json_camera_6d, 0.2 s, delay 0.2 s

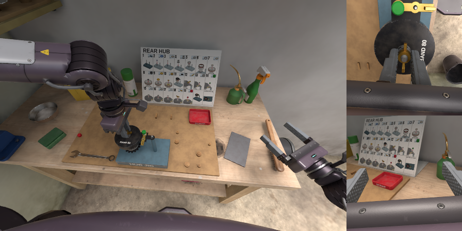R 359 58 480, -44 -70 56, 90 -34 28, 110. L -174 59 507, 0 63 78, -14 77 -62, 18. Base. Camera 623, 0 -63 -78
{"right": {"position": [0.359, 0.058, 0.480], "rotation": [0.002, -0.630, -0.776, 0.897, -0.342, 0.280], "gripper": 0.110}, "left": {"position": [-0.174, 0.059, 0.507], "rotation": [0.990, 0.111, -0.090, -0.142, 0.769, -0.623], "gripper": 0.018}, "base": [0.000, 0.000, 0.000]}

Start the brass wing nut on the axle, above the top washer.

{"right": {"position": [0.359, 0.058, 0.480], "rotation": [0.002, -0.631, -0.776, 0.897, -0.342, 0.280], "gripper": 0.110}, "left": {"position": [-0.174, 0.059, 0.508], "rotation": [0.613, 0.612, -0.499, -0.790, 0.477, -0.385], "gripper": 0.010}, "base": [0.000, 0.000, 0.000]}
